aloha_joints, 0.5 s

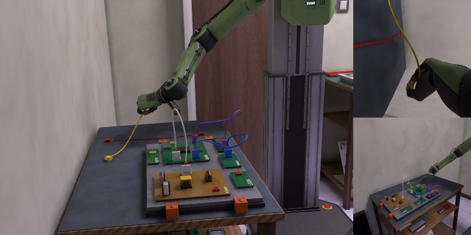R joints -16 53 61 -86 60, 103 -701 865, -81 -16 -57, 14 -99 8, 5, tips 14 32 124, 18 60 126, 6 45 63, -10 44 56. Torso joints 805. Base. Camera 1671 -613 1271, -96 3 -27, 4 100 -5
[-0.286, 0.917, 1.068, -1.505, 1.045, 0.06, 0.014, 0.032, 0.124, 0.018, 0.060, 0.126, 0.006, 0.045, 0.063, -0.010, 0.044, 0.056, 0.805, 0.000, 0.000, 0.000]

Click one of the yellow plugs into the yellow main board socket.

[-0.281, 0.916, 1.065, -1.504, 1.043, 0.00, 0.016, 0.051, 0.118, 0.020, 0.040, 0.117, 0.006, 0.045, 0.063, -0.010, 0.043, 0.056, 0.746, 0.000, 0.000, 0.000]
